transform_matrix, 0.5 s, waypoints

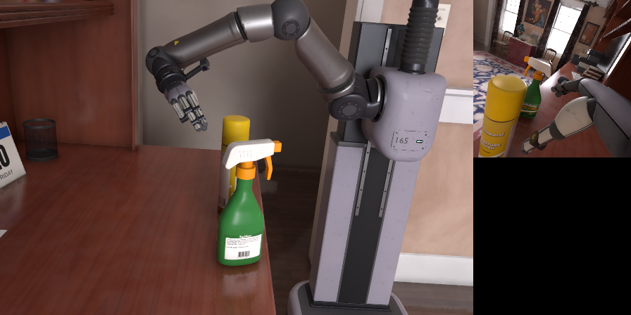R 284 -509 957, 27 55 -79, 95 0 32, 81, tips 13 -11 103, 20 89 104, 5 90 105, -9 34 56. Camera 1124 -454 1199, -94 2 -34, 0 100 7
matrix: -0.173 0.948 0.267 0.284 0.837 -0.001 0.546 -0.509 0.518 0.318 -0.794 0.957; gripper: 0.081; thumb: 0.013 -0.011 0.103; index: 0.020 0.089 0.104; middle: 0.005 0.090 0.105; ring: -0.009 0.034 0.056

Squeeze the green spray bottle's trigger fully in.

matrix: -0.455 0.850 0.266 0.308 0.865 0.351 0.358 -0.502 0.211 0.394 -0.895 0.962; thumb: 0.013 -0.010 0.103; ring: -0.009 0.033 0.056
